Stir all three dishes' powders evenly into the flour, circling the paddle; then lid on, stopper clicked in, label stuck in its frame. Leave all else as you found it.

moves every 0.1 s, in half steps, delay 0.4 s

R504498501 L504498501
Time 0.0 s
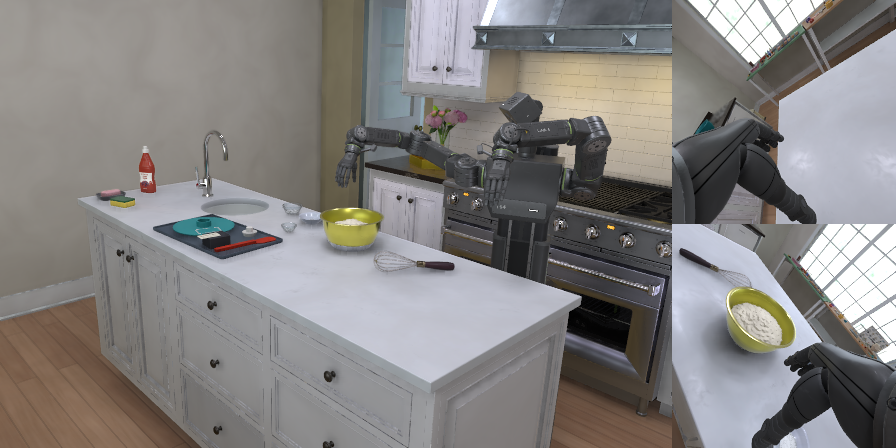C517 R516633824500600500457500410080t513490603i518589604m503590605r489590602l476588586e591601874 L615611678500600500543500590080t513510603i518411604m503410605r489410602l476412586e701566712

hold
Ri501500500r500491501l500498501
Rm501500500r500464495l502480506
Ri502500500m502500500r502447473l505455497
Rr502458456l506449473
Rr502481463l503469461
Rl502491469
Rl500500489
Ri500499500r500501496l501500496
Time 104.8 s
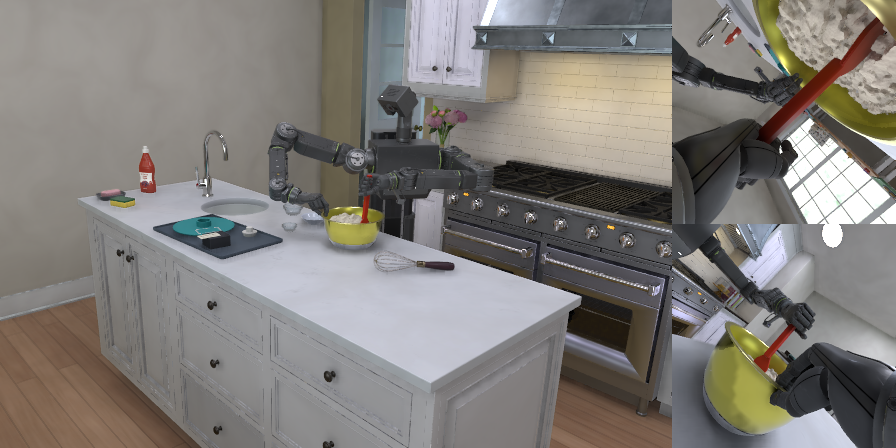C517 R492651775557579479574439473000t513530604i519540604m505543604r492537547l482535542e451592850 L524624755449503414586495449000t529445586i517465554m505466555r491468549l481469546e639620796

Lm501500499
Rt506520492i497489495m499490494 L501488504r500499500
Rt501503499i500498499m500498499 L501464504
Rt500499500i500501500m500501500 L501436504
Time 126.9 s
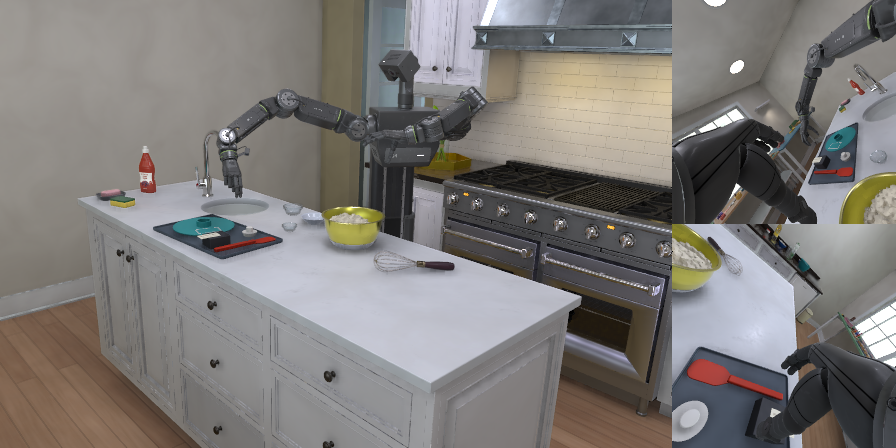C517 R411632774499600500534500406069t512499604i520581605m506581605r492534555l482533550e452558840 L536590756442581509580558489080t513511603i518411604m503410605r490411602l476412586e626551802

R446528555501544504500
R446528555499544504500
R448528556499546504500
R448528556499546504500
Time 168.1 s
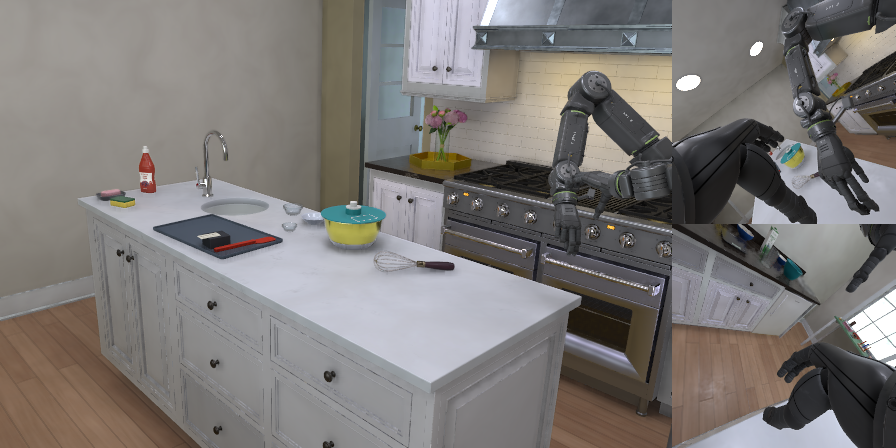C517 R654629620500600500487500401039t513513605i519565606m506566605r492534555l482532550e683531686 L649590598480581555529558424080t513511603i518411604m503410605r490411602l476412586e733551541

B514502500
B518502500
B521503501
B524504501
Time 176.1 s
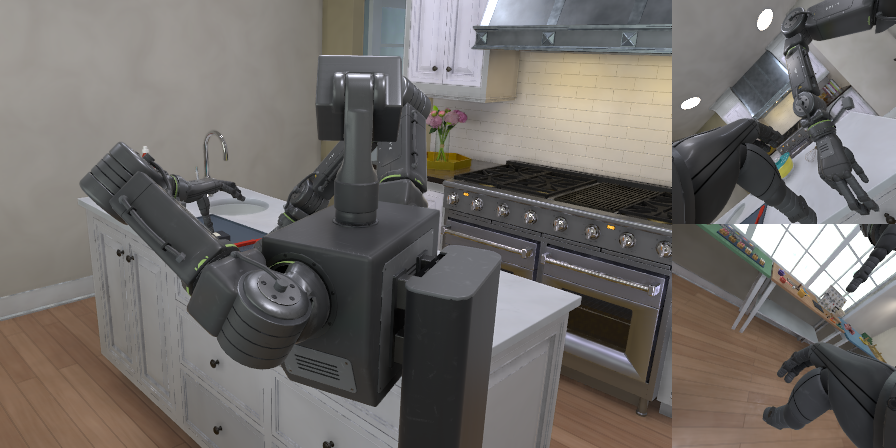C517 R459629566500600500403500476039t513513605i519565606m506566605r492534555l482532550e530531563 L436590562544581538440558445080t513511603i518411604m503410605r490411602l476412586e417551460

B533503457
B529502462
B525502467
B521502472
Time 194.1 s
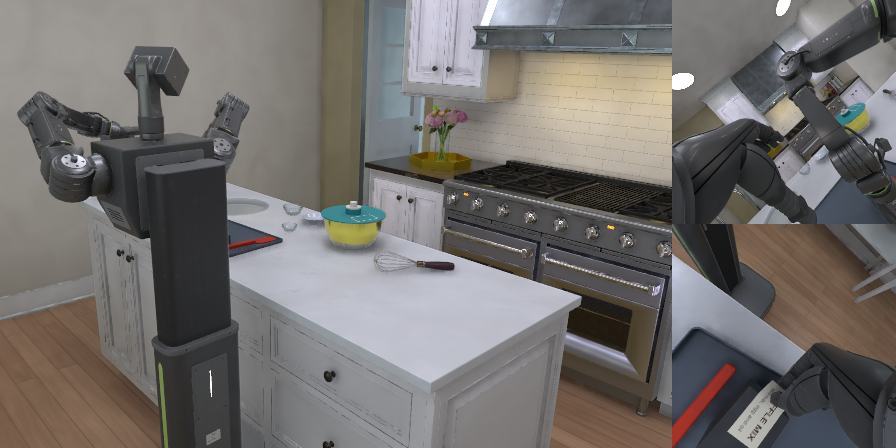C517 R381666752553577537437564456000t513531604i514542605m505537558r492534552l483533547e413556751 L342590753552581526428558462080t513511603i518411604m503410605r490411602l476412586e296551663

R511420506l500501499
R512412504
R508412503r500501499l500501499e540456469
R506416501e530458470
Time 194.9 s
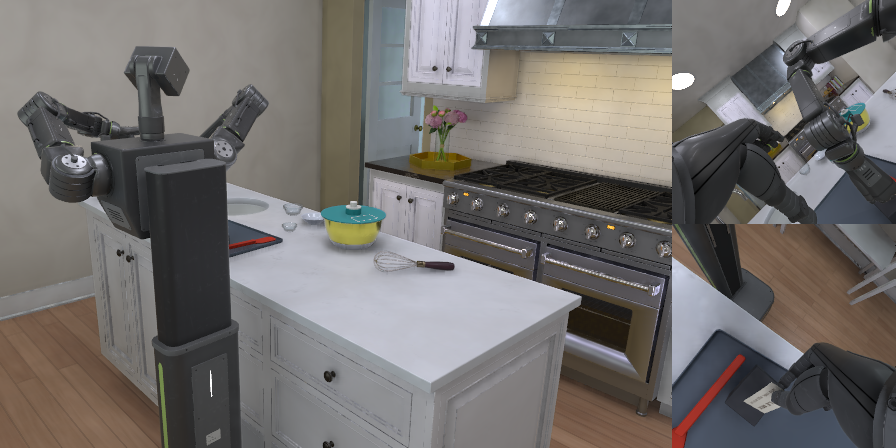C517 R384646754552577537437564456000t513533604i514542605m505538554r492535549l482534544e429549746 L342590753552581526428558462080t513511603i518411604m503410605r490411602l476412586e296551663

R500498498
hold
hold
hold
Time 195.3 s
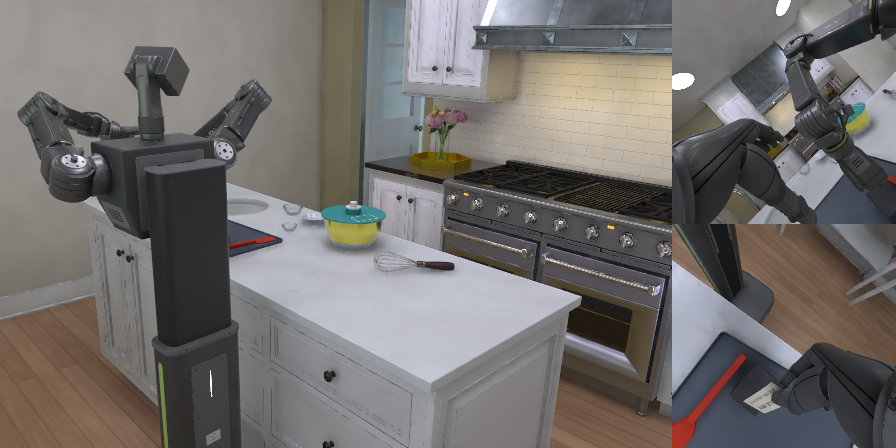C517 R384640754552577537437564456000t513533604i514542605m505538554r492535548l482535544e432545743 L342590753552581526428558462080t513511603i518411604m503410605r490411602l476412586e296551663

hold
hold
hold
Rt502507498
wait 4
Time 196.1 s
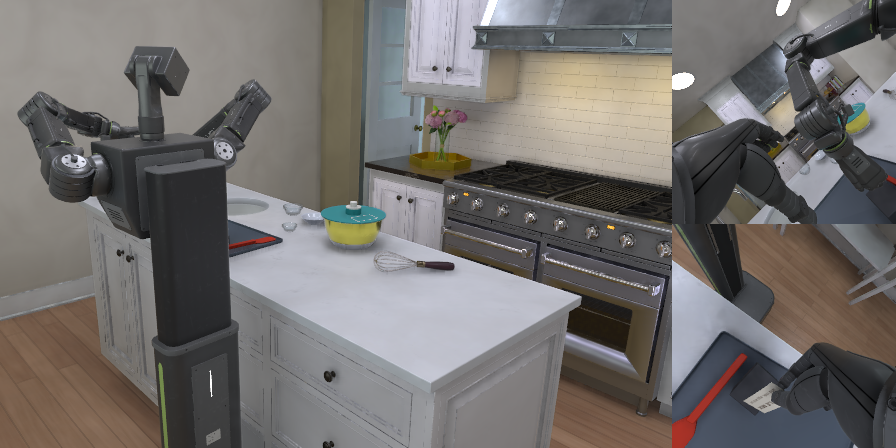C517 R384640754553577537437564456000t513533604i514542605m505538554r492535548l482535544e431545743 L342590753552581526428558462080t513511603i518411604m503410605r490411602l476412586e296551663

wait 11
R518496502500492500500
R537494509498480500500
R557490514496468499500
R568488517494462497500
R574488520494458497500
R576488520494456497500
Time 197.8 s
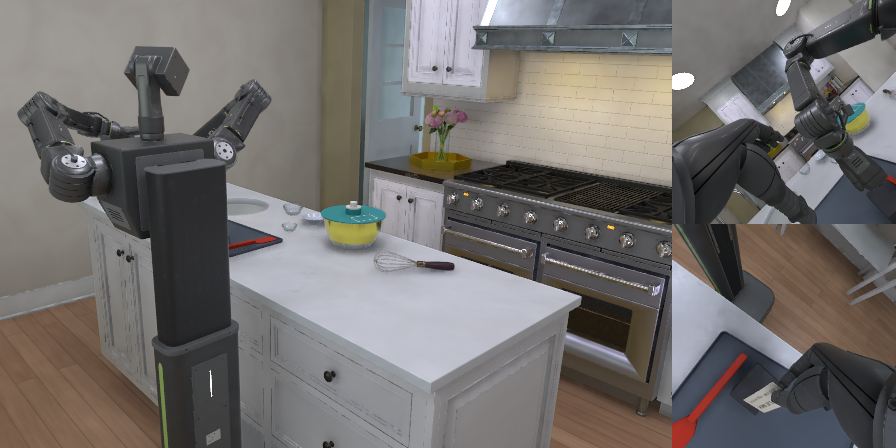C517 R385640754552576538438564456000t513533604i514542605m505538554r492535548l482535544e432545743 L342590753552581526428558462080t513511603i518411604m503410605r490411602l476412586e296551663

R576488520496454497500
R578488521496454497500
R580486521496456497500
R580486521494456497500
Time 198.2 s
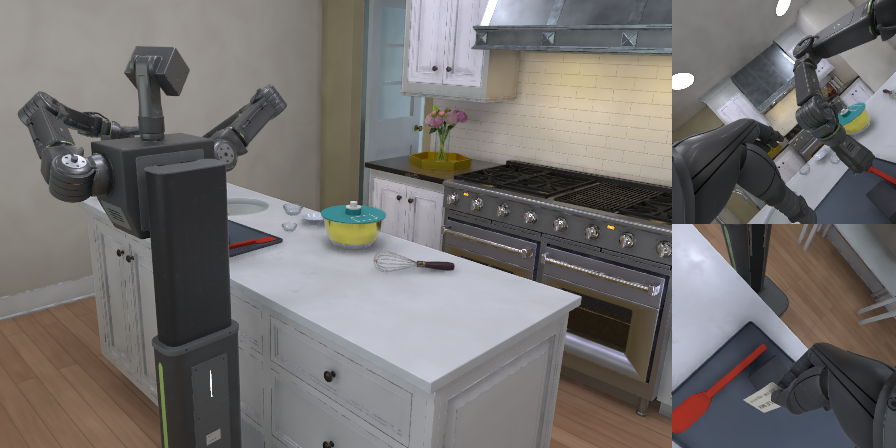C517 R396638758543578546449563441000t513533604i514542605m505538554r492535548l482535544e446548738 L342590753552581526428558462080t513511603i518411604m503410605r490411602l476412586e296551663

R580486523494456497500
R580486523494456497500
R580486523496456497500
R580486523496456497500
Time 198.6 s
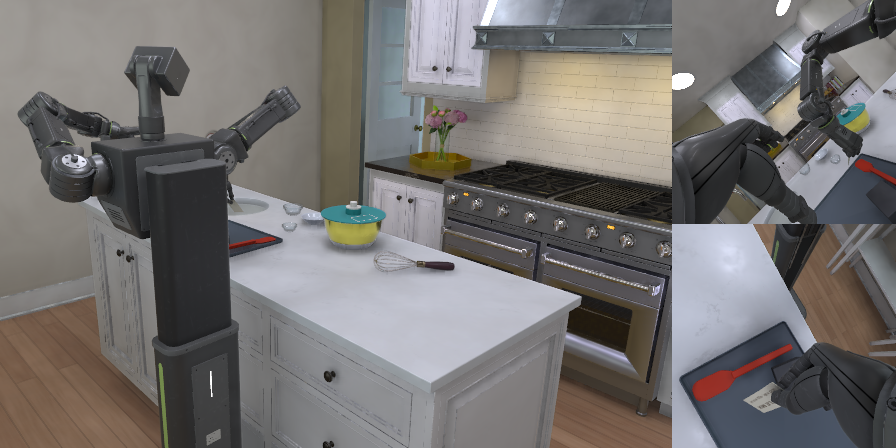C517 R409637763530579554468561428000t513533604i514542605m505538554r492535548l482535544e457547730 L342590753552581526428558462080t513511603i518411604m503410605r490411602l476412586e296551663

R580486523496454497500
R580486523494456497500
R580486521494456497500
R578488519494456497500
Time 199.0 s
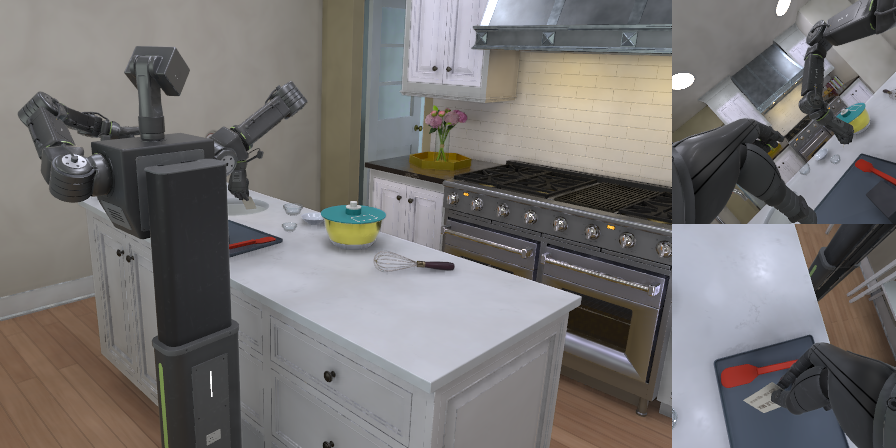C517 R421635766517581557487559420000t513533604i514542605m505538554r492535548l482535544e462544722 L342590753552581526428558462080t513511603i518411604m503410605r490411602l476412586e296551663

R578488517496456497500
R577488512496456497500
R578490508496456497500
R578490504494454497500
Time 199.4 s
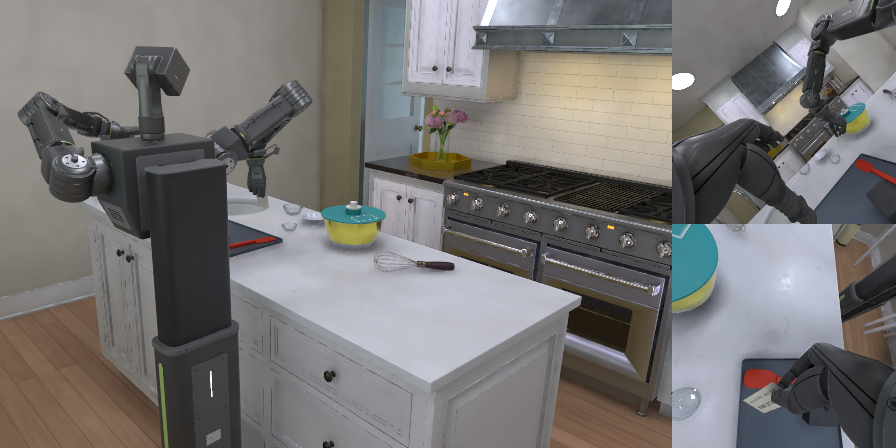C517 R435633771501583556510556418000t513533604i514542605m505538554r492535548l482535544e466543716 L342590753552581526428558462080t513511603i518411604m503410605r490411602l476412586e296551663

R579492500494454497500
R577492496496456497500
R576492492496456497500
R576492488494456497500
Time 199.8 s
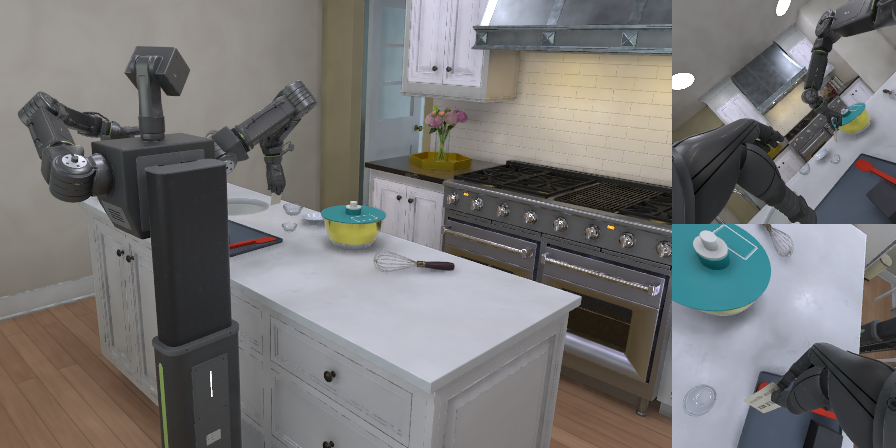C517 R450631774485584551536553423000t513533604i514542605m505538554r492535548l482535544e469543711 L342590753552581526428558462080t513511603i518411604m503410605r490411602l476412586e296551663

R577494484494456497500
R577496482494456497500
R577496480496456497500
R576496476496456497500
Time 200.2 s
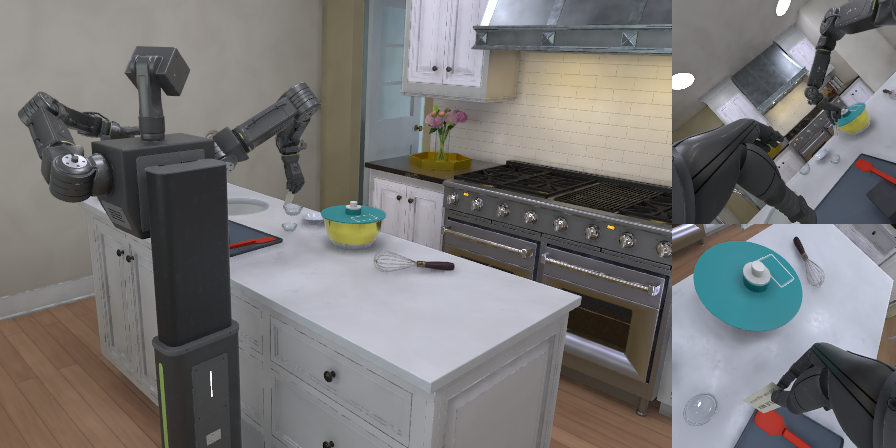C517 R462630774474586544554551433000t513533604i514542605m505538554r492535548l482535544e472544706 L342590753552581526428558462080t513511603i518411604m503410605r490411602l476412586e296551663

R576496476494454497500
R574496476494454497500
R576496476494456497500
R576496476494456499500
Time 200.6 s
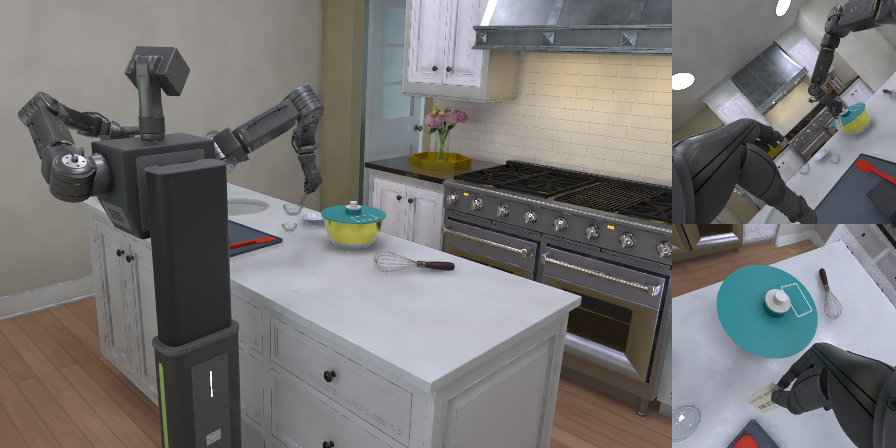C517 R477630771463588530573548451000t513533604i514542605m505538554r492535548l482535544e475546701 L342590753552581526428558462080t513511603i518411604m503410605r490411602l476412586e296551663

R576496474494456499500
R574496476494456497500
R574496476496456497500
R574496476496456497500
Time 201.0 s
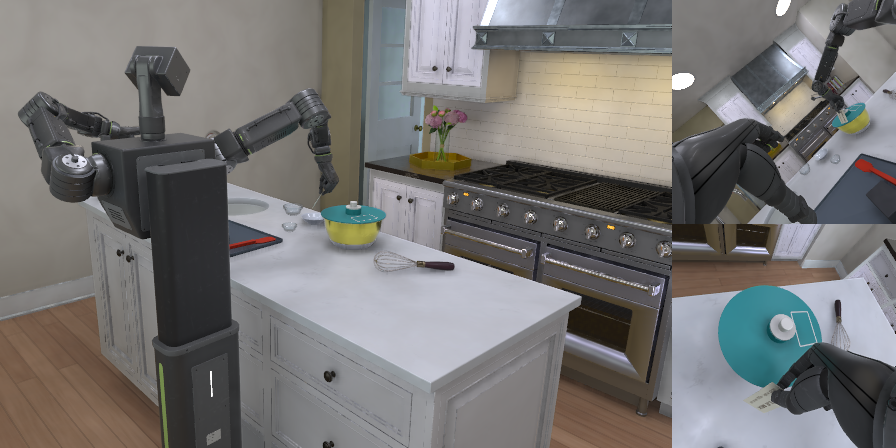C517 R491629767457589516584546472000t513533604i514542605m505538554r492535548l482535544e477548697 L342590753552581526428558462080t513511603i518411604m503410605r490411602l476412586e296551663

R574496476494454497500
R572496475494454497500
R570496477494456497500
R565496479496460497500
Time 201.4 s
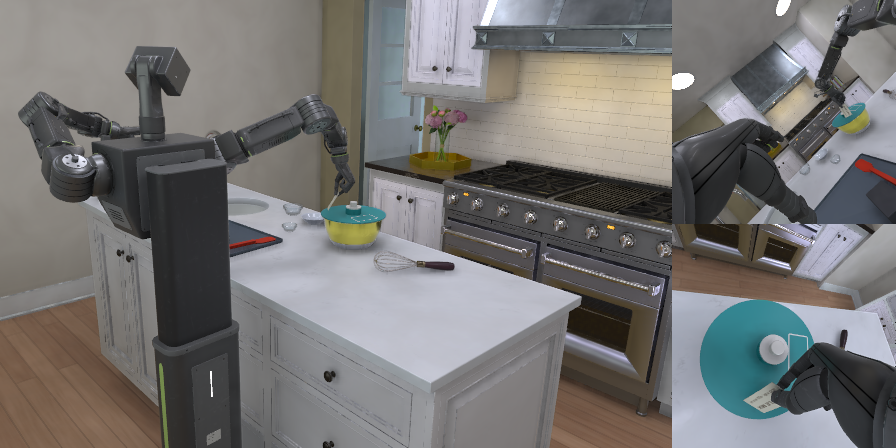C517 R504629763455589501589545494000t513533604i514542605m505538554r492535548l482535544e480552695 L342590753552581526428558462080t513511603i518411604m503410605r490411602l476412586e296551663

R553496481496468497500
R541498483496476497500
R522498489498486500500
hold
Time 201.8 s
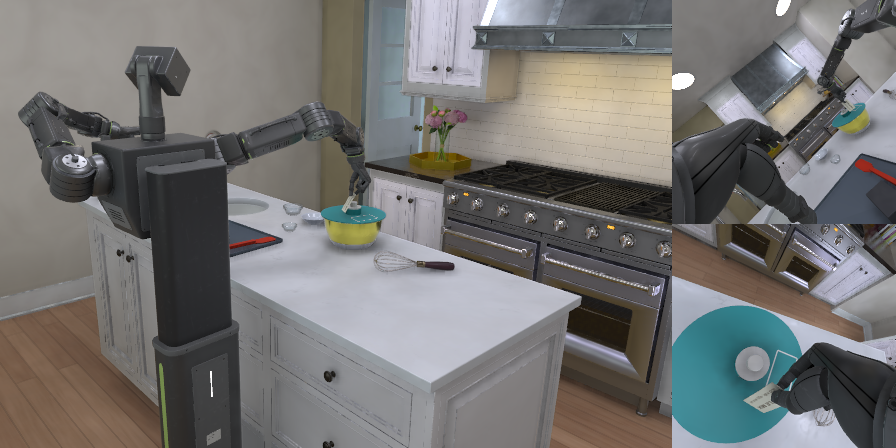C517 R516628759457590487588544515000t513533604i514542605m505538554r492535548l482535544e482558694 L342590753552581526428558462080t513511603i518411604m503410605r490411602l476412586e296551663

hold
R500498498500500498500
hold
hold
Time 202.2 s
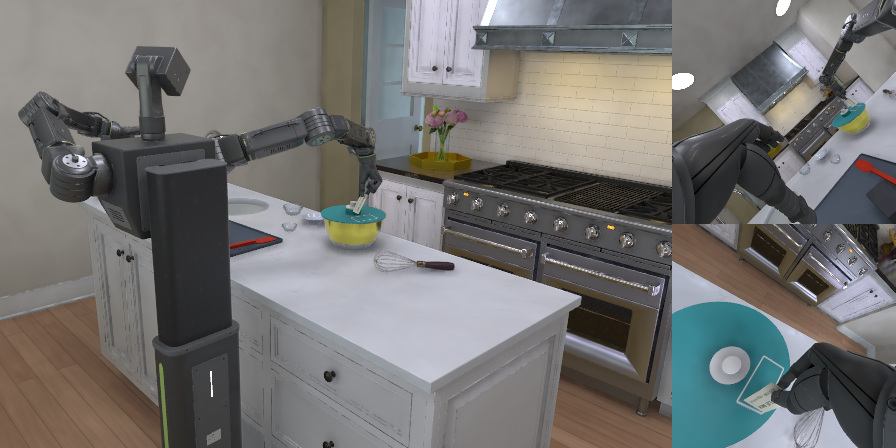C517 R526628756462589477584544531000t513533604i514542605m505538554r492535548l482535544e483561696 L342590753552581526428558462080t513511603i518411604m503410605r490411602l476412586e296551663

hold
hold
hold
hold
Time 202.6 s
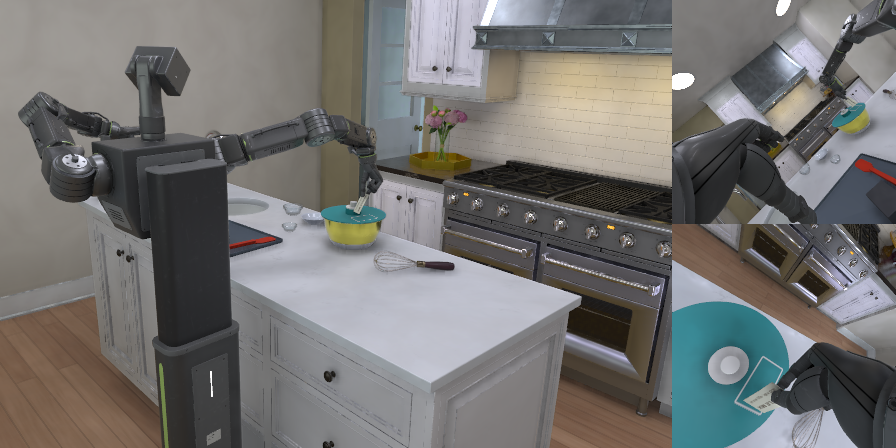C517 R526628756462590476584544532000t513533604i514542605m505538554r492535548l482535544e483561696 L342590753552581526428558462080t513511603i518411604m503410605r490411602l476412586e296551663

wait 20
R497508496504492503500
R495518493507488505500
R495526493505488505500
R499526496504494503500
R504520501
R510514503
R515514506
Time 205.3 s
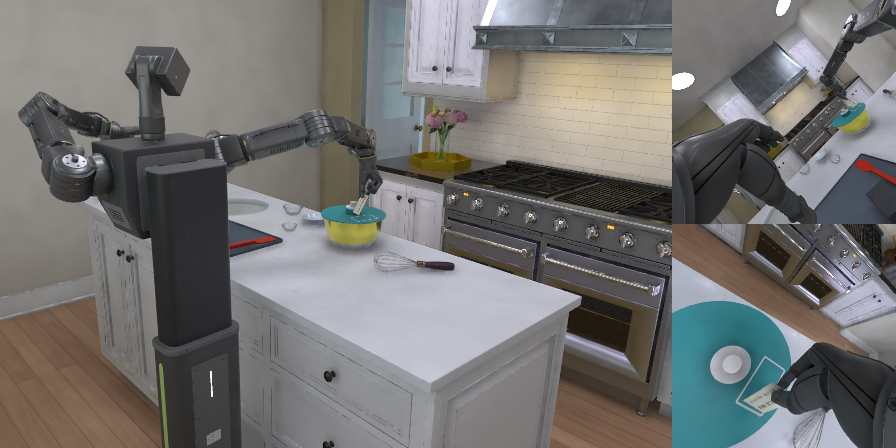C517 R526629756462590477583544534000t513533604i514542605m505538554r492535548l482535544e484562695 L342590753552581526428558462080t513511603i518411604m503410605r490411602l476412586e296551663

R517516508
R517520508
R515522506
R512524504
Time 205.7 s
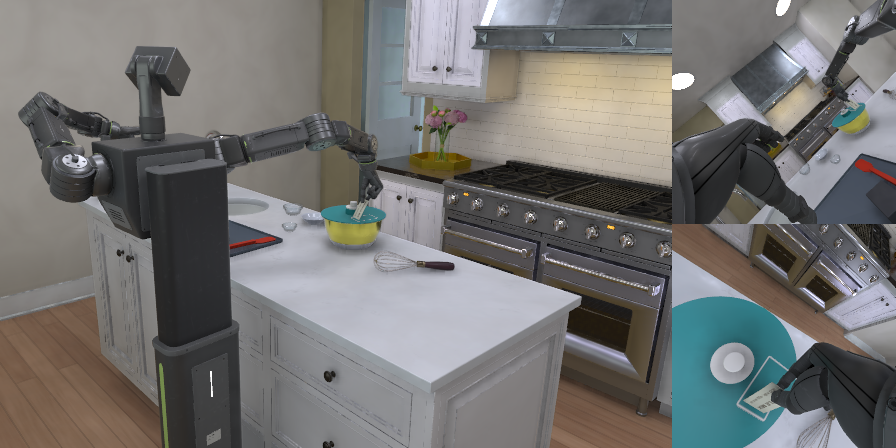C517 R526634756461589477581545538000t513533604i514542605m505538554r492535548l482535544e484565695 L342590753552581526428558462080t513511603i518411604m503410605r490411602l476412586e296551663

R510524503
R508522501
R504518501
R502512498
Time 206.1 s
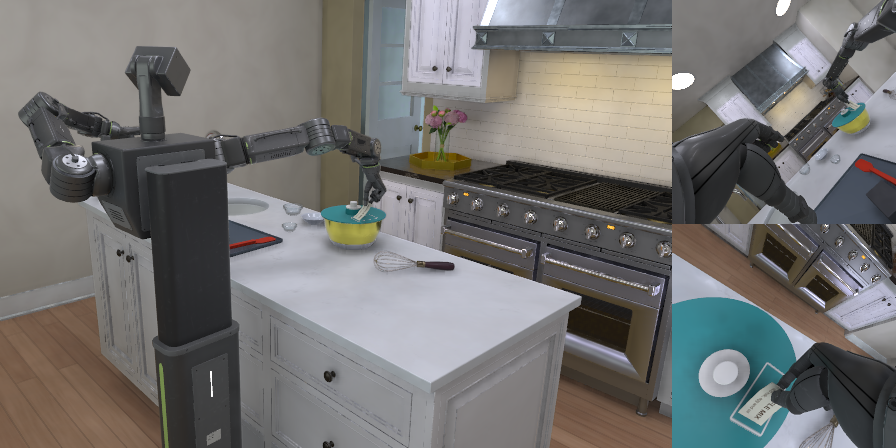C517 R529637758461589477581545538000t513533604i514542605m505538554r492535548l482535544e484569699 L342590753552581526428558462080t513511603i518411604m503410605r490411602l476412586e296551663

hold
hold
R499498496
hold
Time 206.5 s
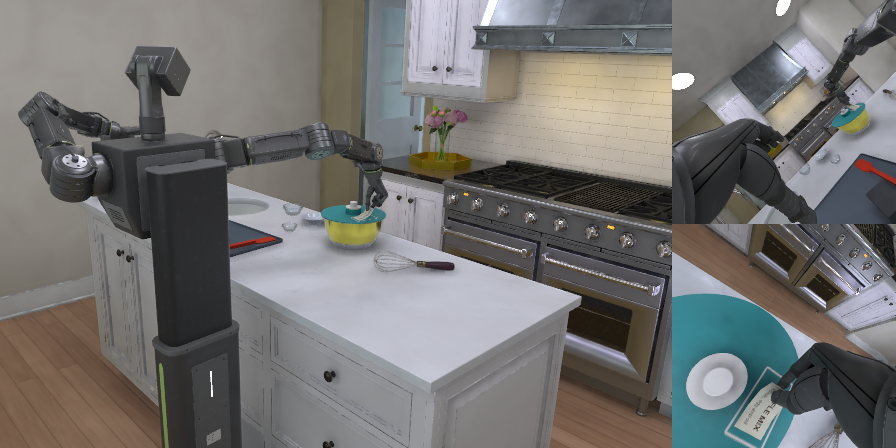C517 R531642759461589477581545538000t513533604i514542605m505538554r492535548l482535544e484573702 L342590753552581526428558462080t513511603i518411604m503410605r490411602l476412586e296551663

hold
hold
R501502496
R501506496
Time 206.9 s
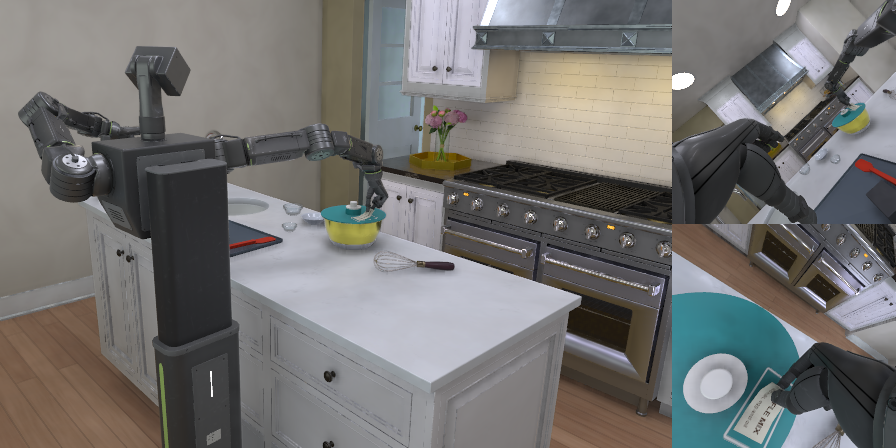C517 R531643759461589477581545538000t513533604i514542605m505538554r492535548l482535544e484574702 L342590753552581526428558462080t513511603i518411604m503410605r490411602l476412586e296551663

R501510496
R501512496
hold
R499504496
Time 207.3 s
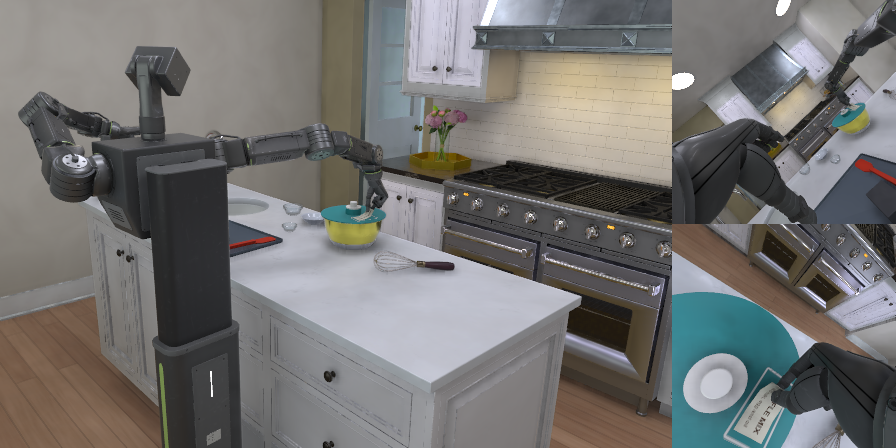C517 R531643759462589477581545538000t513533604i514542605m505538554r492535548l482535544e484574702 L342590753552581526428558462080t513511603i518411604m503410605r490411602l476412586e296551663

R499500496
hold
hold
R495498495508498489500t501505498i500497499e507488475
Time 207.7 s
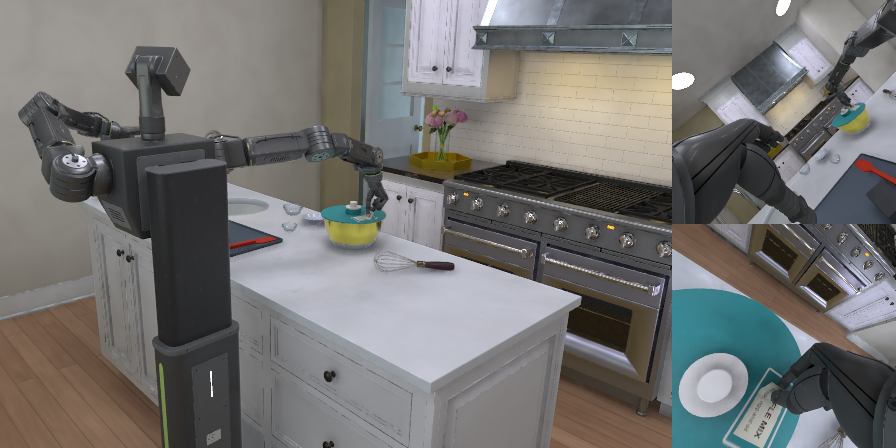C517 R531645759461589477581545538000t513533604i514542605m505538554r492535548l482535544e484575703 L342590753552581526428558462080t513511603i518411604m503410605r490411602l476412586e296551663

R489494494513496480500t500501500i500499500
R485492492518496474500t500499500i500501500
R485494490520496472500t500498500i500501500
R487496490520496472500t500498500i500502500
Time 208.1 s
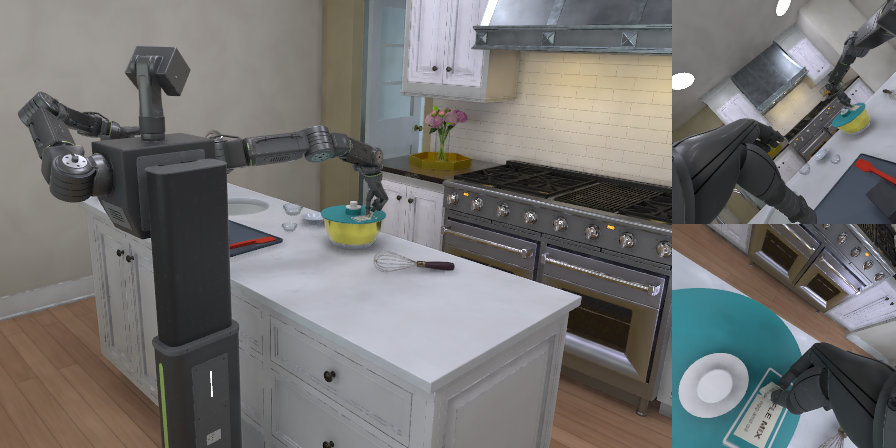C517 R531645759462589477581545538000t513533604i514542605m505538554r492535548l482535544e484575703 L342590753552581526428558462080t513511603i518411604m503410605r490411602l476412586e296551663

R489496492518496472500t501497500i500503500
R491498493518496472500t500493500i499509500m500500502r500500502l500500501
R491500491518496472500i499512500m500499504r500499504e489460490
R491500491520494472500i498512500m500500504l500498504e491468491
